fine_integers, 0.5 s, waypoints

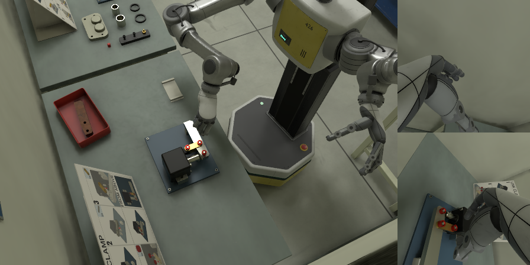R 622 53 166, 29 -18 -94, 55 84 1, 24, tips 15 23 122, 17 79 124, 7 47 79, -11 43 70. L 448 478 442, 89 2 -45, 9 -98 15, 104, tips 9 10 133, 25 -112 135, 6 -113 135, -11 -113 131. Base. Camera 1030 559 1282, -30 -38 -87, -81 59 3
62218,5308,16644,8029,26841,-1268,2362,1519,2337,12247,1696,7934,12386,712,4705,7852,-1073,4329,6976,44750,47812,44189,25952,2473,16018,10370,877,990,13310,2492,-11247,13484,649,-11254,13532,-1139,-11322,13129,0,0,0

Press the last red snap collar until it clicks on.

60775,1615,19265,6241,27294,-1070,4393,1172,914,13161,1613,9174,13256,713,4656,8019,-1073,4323,7125,44751,47898,44159,25975,2499,15995,10370,877,987,13311,2493,-11249,13484,649,-11251,13532,-1139,-11322,13129,3,0,1
